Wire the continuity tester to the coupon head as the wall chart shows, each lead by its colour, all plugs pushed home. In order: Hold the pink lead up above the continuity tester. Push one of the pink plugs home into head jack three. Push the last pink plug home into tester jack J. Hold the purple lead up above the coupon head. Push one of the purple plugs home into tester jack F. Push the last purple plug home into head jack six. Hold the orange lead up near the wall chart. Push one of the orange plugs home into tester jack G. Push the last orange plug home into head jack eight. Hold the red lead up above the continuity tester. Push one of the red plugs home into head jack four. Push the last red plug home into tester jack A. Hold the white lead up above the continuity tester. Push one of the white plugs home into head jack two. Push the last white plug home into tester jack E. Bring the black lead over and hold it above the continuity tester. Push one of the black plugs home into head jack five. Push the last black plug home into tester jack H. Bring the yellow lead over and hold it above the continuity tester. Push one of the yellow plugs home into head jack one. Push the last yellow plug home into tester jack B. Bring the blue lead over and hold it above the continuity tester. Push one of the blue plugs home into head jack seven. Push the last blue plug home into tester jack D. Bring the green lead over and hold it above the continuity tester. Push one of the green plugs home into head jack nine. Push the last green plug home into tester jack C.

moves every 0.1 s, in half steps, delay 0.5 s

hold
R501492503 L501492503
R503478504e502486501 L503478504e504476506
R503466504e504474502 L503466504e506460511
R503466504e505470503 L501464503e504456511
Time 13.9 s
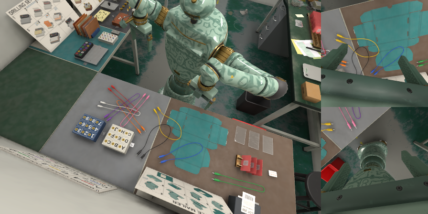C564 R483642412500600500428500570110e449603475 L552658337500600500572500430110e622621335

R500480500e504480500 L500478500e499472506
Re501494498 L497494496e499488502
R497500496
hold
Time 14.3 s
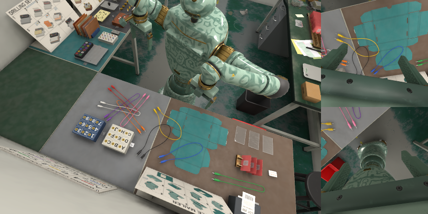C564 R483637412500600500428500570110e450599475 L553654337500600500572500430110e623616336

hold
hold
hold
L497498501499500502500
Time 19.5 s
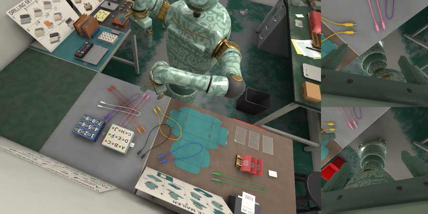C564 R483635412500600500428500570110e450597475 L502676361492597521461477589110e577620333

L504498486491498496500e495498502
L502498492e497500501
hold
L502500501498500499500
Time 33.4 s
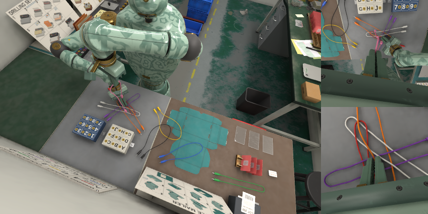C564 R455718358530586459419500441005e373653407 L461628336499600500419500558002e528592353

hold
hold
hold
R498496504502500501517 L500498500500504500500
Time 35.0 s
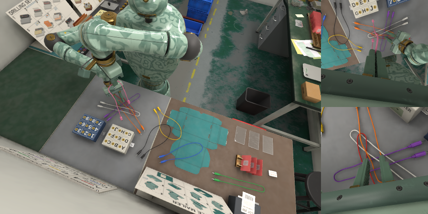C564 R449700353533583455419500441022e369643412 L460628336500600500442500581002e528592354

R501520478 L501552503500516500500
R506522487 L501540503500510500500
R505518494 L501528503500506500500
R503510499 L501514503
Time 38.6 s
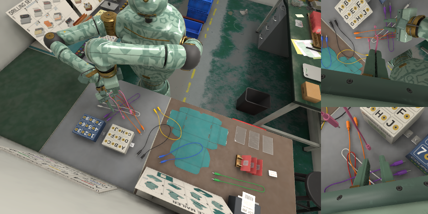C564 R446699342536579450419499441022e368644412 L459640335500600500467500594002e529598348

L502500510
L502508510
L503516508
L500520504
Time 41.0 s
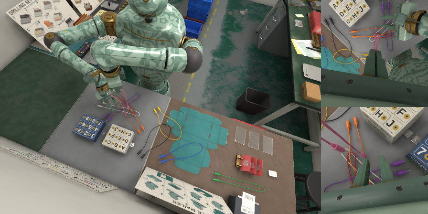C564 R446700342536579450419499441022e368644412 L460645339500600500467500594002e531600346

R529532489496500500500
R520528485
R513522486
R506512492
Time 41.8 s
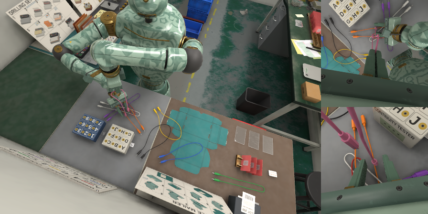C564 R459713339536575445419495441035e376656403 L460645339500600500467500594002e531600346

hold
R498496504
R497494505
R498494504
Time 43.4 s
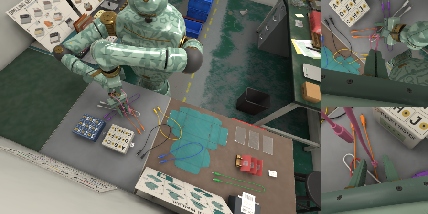C564 R459712339536575445419495441035e376656403 L460645339500600500467500594002e531600346

hold
hold
R493480501500502500500 L499472502
R482460500500506500500 L497448501
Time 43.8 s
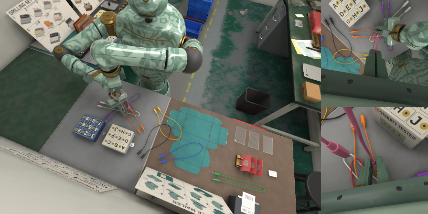C564 R459712339536575445419495441010e376656403 L460645339500600500467500594002e531600346

R458452500501512498500 L493448501
R431456496501520498500 L487460499
R413458497501524498500 L479470492
R409458497501526498500 L474478490
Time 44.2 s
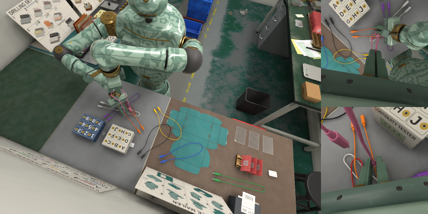C564 R458711339536575444419495442010e375655404 L460643339500600500467500594002e531599347

R410462493502526501500 L471486491
R411466487502526501500 L469496490
R413474475501524498500 L470522488
R414482462501524498500 L470548488
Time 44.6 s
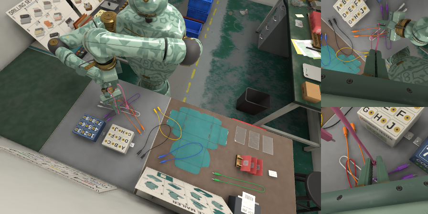C564 R445701339529575441412497453010e369648412 L457634338500600500467500594002e526595352

R417492450502524501500 L472574489
R421496443502522501500 L476590491
R422498439500522500500 L481592493
R422500439500522500500 L488582497
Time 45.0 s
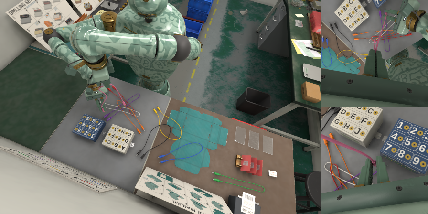C564 R423693335517575437404499472010e364644421 L450636335500600500467500594002e518596355

R423502442500522500500 L496560500
R430504447500520500500 L500540500
R456514466500514500500 L500526500
R481522484 L501518503
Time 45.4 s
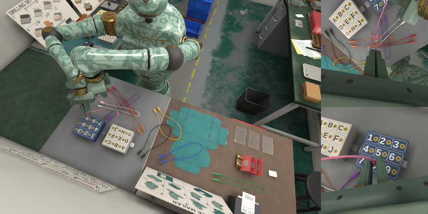C564 R405693322507576436401499489010e364643420 L445655333500600500467500594002e515606349

R494516495499502502500 L501508503
R500506500
hold
hold
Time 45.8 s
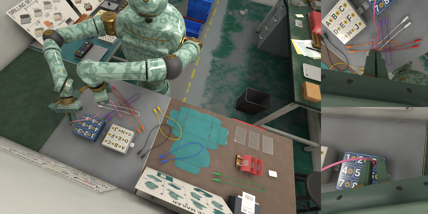C564 R393695313500577436400500501010e366644416 L444664333500600500467500594002e515611346

hold
hold
R501496503 L502498501
hold
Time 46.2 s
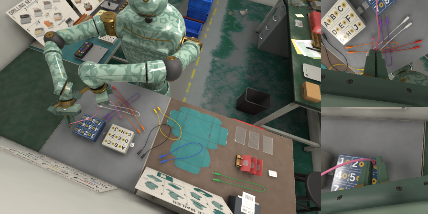C564 R392697312499577436400500501010e367645415 L444664333500600500467500594002e515612346

hold
hold
hold
hold
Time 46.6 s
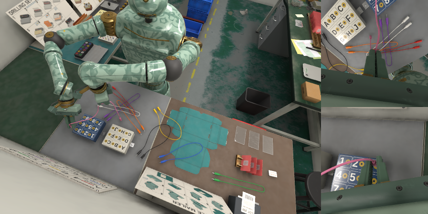C564 R392697312499577436400500501010e367645415 L444664333500600500467500594002e515612346

R504508500
R506518501498500499500
R504522500
R502518501
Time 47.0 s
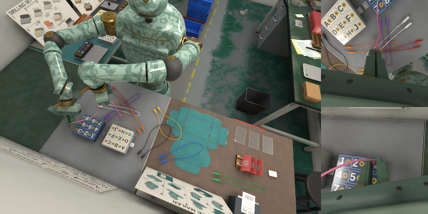C564 R392697312499577436400500501010e367645415 L444664333500600500467500594002e515612346

R501514503
R499512502
R502510501
hold
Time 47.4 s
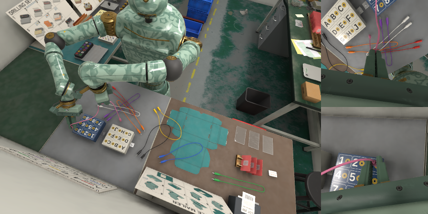C564 R393700312499576435400500501010e367647415 L444664333500600500467500594002e515612346

hold
R502508501
R502508501
R502514501
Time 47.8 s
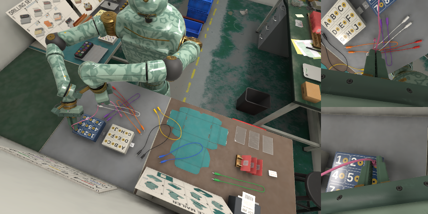C564 R393702312499576435400500501010e367648415 L445664333500600500467500594002e515612346

R502518501
R502522501
R502524501
R502522501
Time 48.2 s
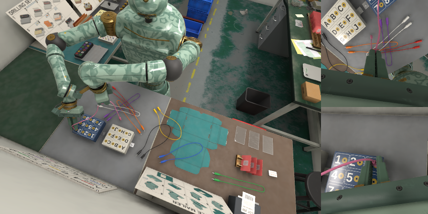C564 R393703312499576435400500501010e367649415 L445664333500600500467500594002e515612346

hold
hold
R502514501
R502510501
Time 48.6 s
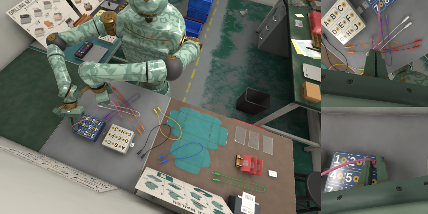C564 R393704312499575434400500502010e367650415 L445664333500600500467500594002e515612346

R502504501
R502498501 L500498500
R502494501
hold
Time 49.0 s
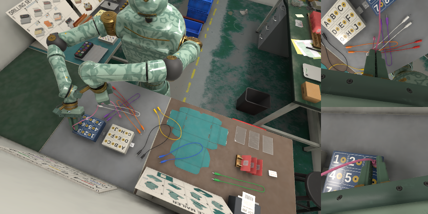C564 R393704312499575434400500502010e367650415 L445664333500600500467500594002e515612346

hold
hold
hold
hold
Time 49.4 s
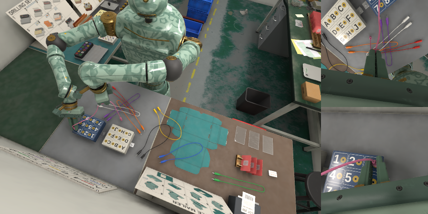C564 R393704312499576435400500501010e367649415 L444664333500600500467500594002e515612346

hold
hold
hold
hold
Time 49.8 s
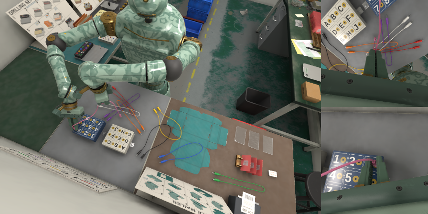C564 R393704312499576435400500501010e367649415 L444664333500600500467500594002e515612346

hold
hold
R502494501498500499511
hold
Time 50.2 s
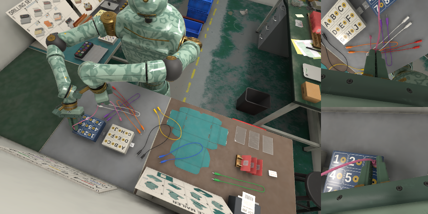C564 R393704312499576435400500501010e367649415 L444664333500600500467500594002e515612346

R500498504
R500488513
R501470527
R501444545
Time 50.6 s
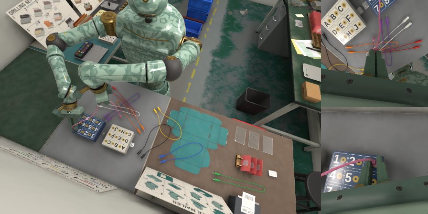C564 R393703312499576435400500501021e367649415 L444664333500600500467500594002e515612346

R503424561
R511426576502498501500
R524440586503494499500
R542462595503488499500
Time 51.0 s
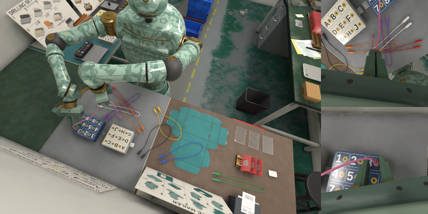C564 R393699316499576435400500501021e366647417 L444664333500600500467500594002e515612346

R559482600503484499500
R568494600503482499500
R572498596504480500500
R580502579504478500500
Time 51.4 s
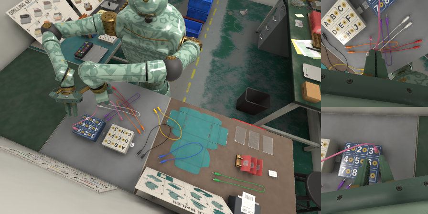C564 R396686330500576435400500500021e360640430 L445664333500600500467500594002e515612346

R586508556503478499500
R595518524503476499500
R604526495504474502500e516498413
R602532475504476502500e528500394
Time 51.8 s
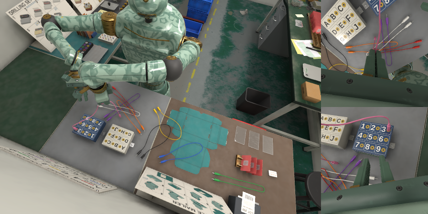C564 R411683354509577437401500485021e358640442 L444664333500600500467500594002e515612346

R594536464503478499500
R568538468503484499500
R538536476
R518524486
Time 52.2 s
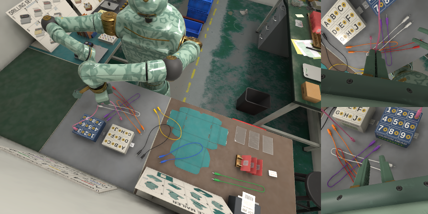C564 R432688357520578441405499468021e360640433 L444664333500600500467500594002e515612346

R506510496
hold
hold
hold
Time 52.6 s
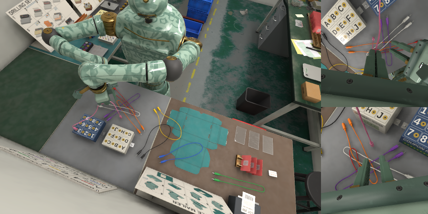C564 R444696350525579444409500459021e366643416 L444664333500600500467500594002e515612346

hold
hold
hold
hold
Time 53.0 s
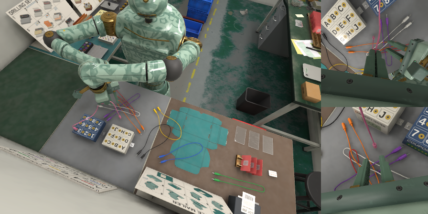C564 R445696350525579444409500459021e367644415 L444664333500600500467500594002e515612346

hold
hold
hold
hold
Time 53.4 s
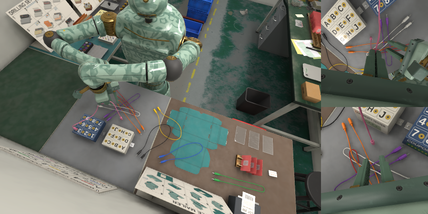C564 R445696350525579444409500459021e367644415 L445664333500600500467500594002e515612346

hold
hold
L502506501
L502510501
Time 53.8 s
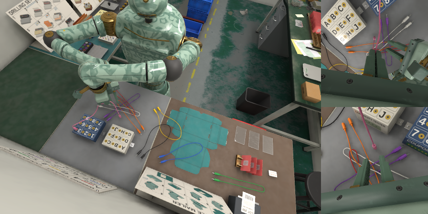C564 R445696350525579444409500459021e367644415 L445664333500600500467500594002e515612346

L500508500
hold
hold
hold
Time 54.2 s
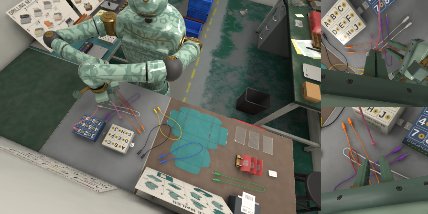C564 R445696350525579444409500459021e367644415 L445665333500600500467500594002e516612346

hold
hold
R507518490500498500513
R515538478
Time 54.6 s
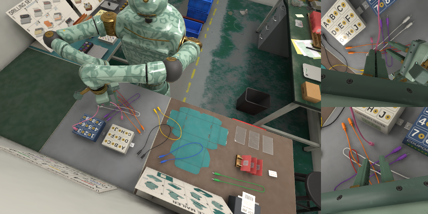C564 R445696350525579444409500459021e367644415 L444666333500600500467500594002e516613345

R522552468
R527554462
R525546461
R520532463
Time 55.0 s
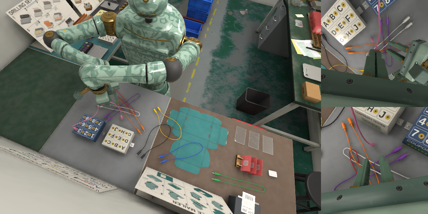C564 R445698349525579444409500459032e367645414 L444666333500600500467500594002e516613345

R516522466
R514516469
R508508482
hold
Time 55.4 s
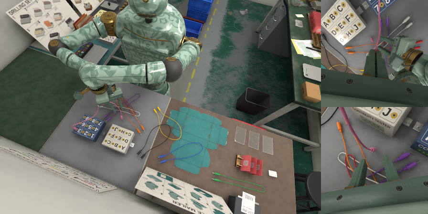C564 R450709341526579444409500459034e373652406 L444666333500600500467500594002e515613345

hold
hold
hold
R502498501499500502466
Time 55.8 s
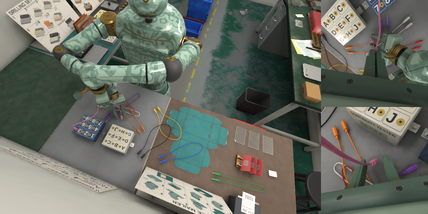C564 R453713335526579444409500459034e377655401 L445666333500600500467500594002e515613345

hold
hold
hold
hold
hold
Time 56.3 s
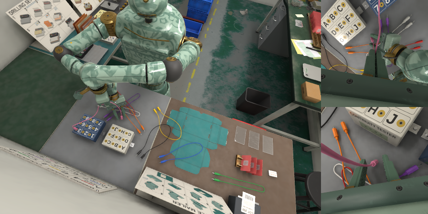C564 R453713335525579444409500459026e377655401 L444666333500600500467500594002e516613345

R500476500500502500500 L509484480499500506500
R498448495502504501500 L515468454497500512500
R500424487507506503500 L503456427494500522500
R499412479512510503500 L487456406493500530500
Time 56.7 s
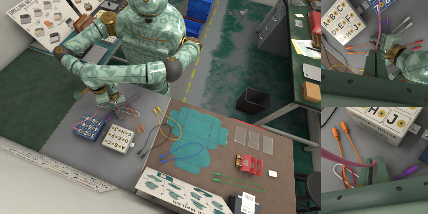C564 R453713335525579444409500459011e377655401 L444666333500600500467500594002e516613345

R497406474512512503500 L490482389492500536500
R494408471513514506500 L498508382490500540500
R486426458514516507500 L490514380489500541500
R478446448517518506500 L475510389489500541500
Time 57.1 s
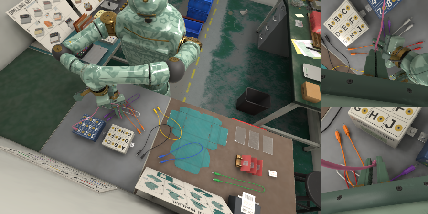C564 R453703333523580445408500461011e378648400 L446660323491600497467499594002e520612344

R468478441517520506500 L463512405490500535500
R466506440516518508500 L461516427491498529500
R477534459511512505500 L462522458493498519500
R489554482504506502500 L465526486497498512500
